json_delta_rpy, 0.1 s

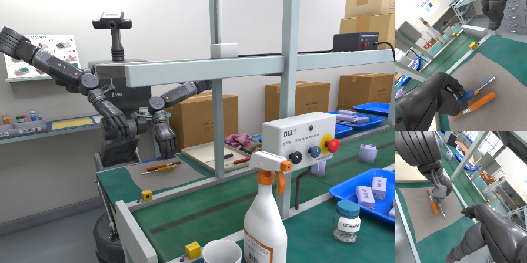R 420 -150 174, 0 0 -100, 86 50 0, 96, tips 15 -12 123, 21 106 124, 4 106 125, -13 107 122, -28 104 102. L 479 15 61, 0 1 -100, -99 12 0, 11, tips 15 -35 125, 21 -61 126, 4 -60 125, -12 -58 121, -28 -58 110. Base. Camera 1483 -398 461, -83 48 -27, 51 86 -5

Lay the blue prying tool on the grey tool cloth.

{"left": {"position": {"x": -0.4, "y": -2.1, "z": -5.1}, "grip": 0.00}}
